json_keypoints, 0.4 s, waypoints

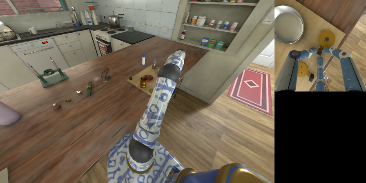R 250 -628 39, 14 -29 -95, -99 -5 -13, 26, tips 0 -21 146, 18 10 146, -18 11 147. Base. Head -46 46. Camera -4 92 556, 48 -50 -72, -72 -69 0
{"arm": {"points": [233.9, -593.9, 152.9, 273.2, -627.2, 42.1, 227.6, -629.4, 36.2], "thumb": [0.0, -20.9, 146.5], "index": [18.1, 10.3, 146.4], "middle": [-18.4, 10.7, 146.9]}, "base": [0.0, 0.0, 0.000], "head": [-0.807, 0.798]}

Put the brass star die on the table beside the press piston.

{"arm": {"points": [233.8, -594.0, 143.7, 266.8, -627.6, 32.0, 233.9, -629.2, 27.8], "thumb": [0.0, -13.9, 146.5], "index": [12.7, 7.5, 146.4], "middle": [-11.0, 6.2, 146.8]}, "base": [0.1, 0.5, 0.000], "head": [-0.804, 0.798]}
